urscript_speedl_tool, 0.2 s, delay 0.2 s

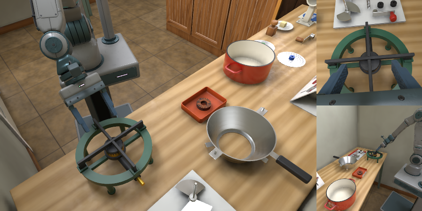R -184 483 398, 42 76 -50, -76 0 -65, 78. Camera 657, -3 73 68, 100 4 0

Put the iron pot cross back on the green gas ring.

speedl(in_tool([0.031, 0.001, -0.071, 0.00, 0.00, 0.00]), a=5)
rq_move(73)
